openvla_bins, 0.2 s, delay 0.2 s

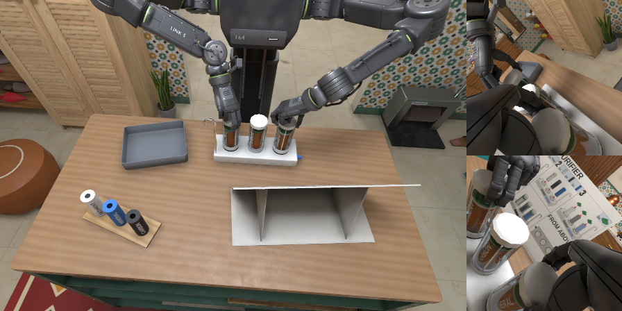R -8 -114 836, -3 58 81, 41 75 -52, 49, tips 12 9 105, 21 71 105, 5 70 105, -8 33 51, -17 33 46. L 168 -103 831, 1 59 81, 96 21 -16, 49, tips 12 -7 105, 20 -69 105, 6 -69 105, -8 -34 51, -17 -33 47. Base. Camera 775, 2 -59 -80

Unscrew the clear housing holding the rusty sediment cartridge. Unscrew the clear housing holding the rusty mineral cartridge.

129 128 128 130 102 90 108 128 127 129 128 127 128 128 128 128 128 128 127 128 128 127 129 128 128 130 102 90 110 128 128 128 128 128 128 128 128 128 128 128 127 128 128 127 128 128 128
